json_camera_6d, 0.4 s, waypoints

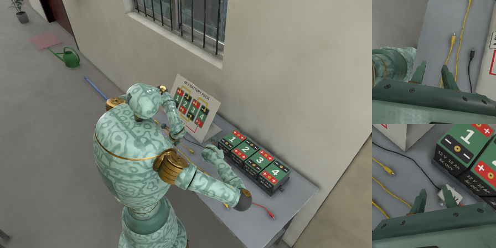R 167 191 1479, 21 21 95, 97 -18 -18, 39. L -95 122 1553, -25 42 87, 76 -47 44, 39. Base. Camera 1265, -3 -71 -70
{"right": {"position": [0.167, 0.191, 1.479], "rotation": [-0.130, -0.961, 0.244, 0.968, -0.176, -0.177], "gripper": 0.039}, "left": {"position": [-0.095, 0.122, 1.553], "rotation": [-0.599, -0.775, 0.202, 0.762, -0.474, 0.441], "gripper": 0.039}, "base": [0.000, 0.000, 0.000]}

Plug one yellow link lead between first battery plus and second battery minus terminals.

{"right": {"position": [0.187, 0.261, 1.421], "rotation": [-0.335, -0.615, 0.714, 0.917, -0.388, 0.097], "gripper": 0.039}, "left": {"position": [-0.064, 0.156, 1.531], "rotation": [-0.588, -0.780, 0.214, 0.774, -0.466, 0.430], "gripper": 0.039}, "base": [0.000, 0.000, 0.000]}
